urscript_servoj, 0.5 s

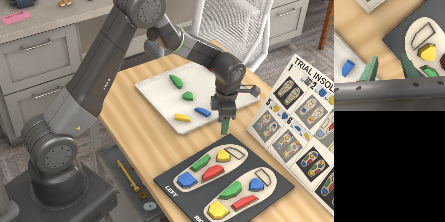R joints 16 48 81 -1 52 30, 557 -214 68, 0 -1 -100, -71 -70 1, 46. Torso joints 466. Base. Camera -363 -772 1102, 56 48 -68, 66 -75 1
servoj([0.2819, 0.8292, 1.4069, -0.0121, 0.9064, 0.5150])
rq_move(148)
set_torso([0.466])
set_base([0.000, 0.000, 0.0000])

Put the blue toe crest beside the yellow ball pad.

servoj([0.0720, 0.8790, 1.3369, -0.0003, 0.9268, 1.4487])
set_base([0.000, 0.000, -0.0002])
